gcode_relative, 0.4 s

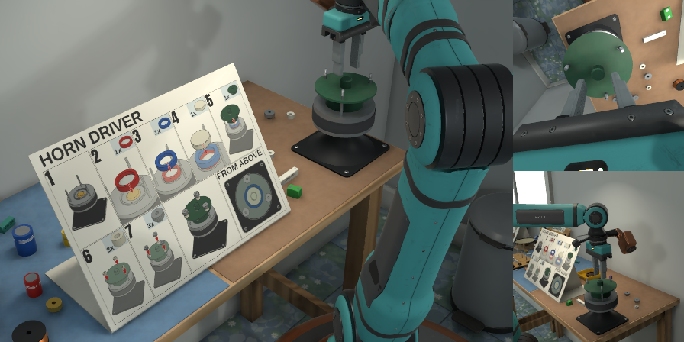R 374 -187 202, 0 0 -100, -7 100 0, 40. Base. Camera -501 712 818, 65 -50 -58, -61 -79 0

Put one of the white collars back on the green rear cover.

G91 G1 X81.7 Y-0.8 Z-6.7 A-0.1 B0.0 C-16.8 S33.0
